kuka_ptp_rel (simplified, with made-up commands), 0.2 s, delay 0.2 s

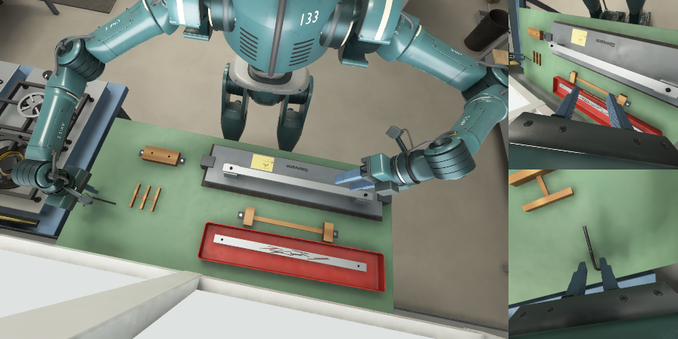R joints 56 58 -60 63 -105 82 -82, 499 -497 35, 0 0 -100, 99 -12 0, 24. L joints 74 72 -67 115 -69 77 -140, 401 231 226, 2 -51 -86, 2 86 -51, 50. Torso joints 426. Base. Camera 610 -11 770, -36 1 -93, -14 99 6

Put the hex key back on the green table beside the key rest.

R: PTP_REL {A1 -0.60, A2 5.61, A3 1.46, A4 14.33, A5 -1.03, A6 -1.08, A7 9.04}
R: GRIP(50.1)
L: PTP_REL {A1 -0.01, A2 -0.06, A3 -0.02, A4 -0.09, A5 -0.01, A6 0.02, A7 -0.03}
